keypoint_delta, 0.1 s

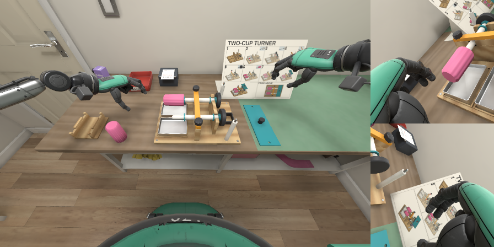R 353 251 398, 6 91 41, -69 -26 67, 41, tips 15 19 124, 24 75 126, 6 75 126, -10 40 66, -22 39 60. L -199 327 381, 31 94 16, -59 32 -74, 78, tips 15 0 124, 23 -93 126, 6 -93 125, -10 -40 66, -21 -39 59. Base. Head 0 46. Camera 493, 0 78 62, 100 0 0

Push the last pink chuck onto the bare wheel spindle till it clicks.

R500500500497499503503501497t500500500i500499499m500500500l500500500 L489498480462503511491508499t500500500i500500500m500500500r500500499l500500501 B500500500
